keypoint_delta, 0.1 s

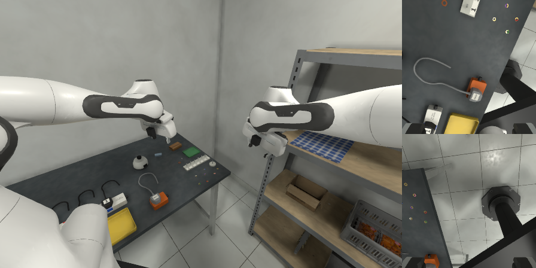R 258 429 586, -9 100 2, 53 6 -85, 80. L -200 422 670, 11 99 3, 85 -8 -52, 80. Camera 739, 0 51 86, 100 0 0

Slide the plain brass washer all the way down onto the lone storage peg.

R500500500 L515510506498501499500499502
